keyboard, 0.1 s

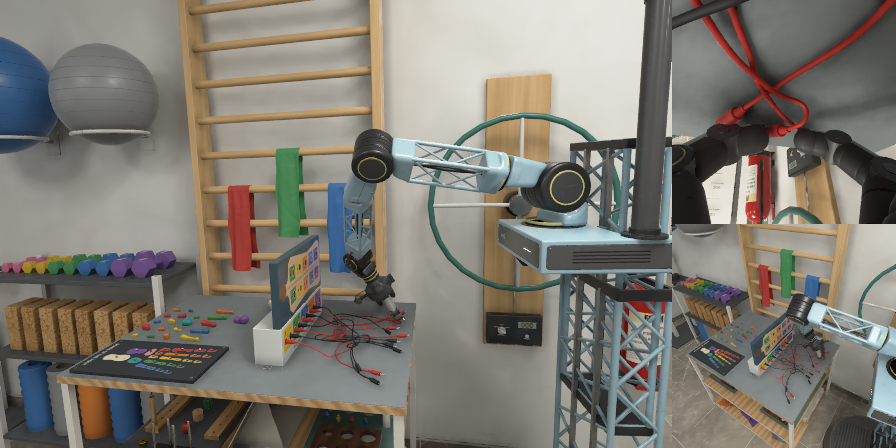R 207 578 1518, 51 85 15, -14 -8 99, 21, tips 0 -25 159, 30 125 156, 0 19 160, -30 125 157. Camera 1394, -1 15 99, 100 4 0

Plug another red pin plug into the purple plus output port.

> r14 j1 thumb 0 2 -1
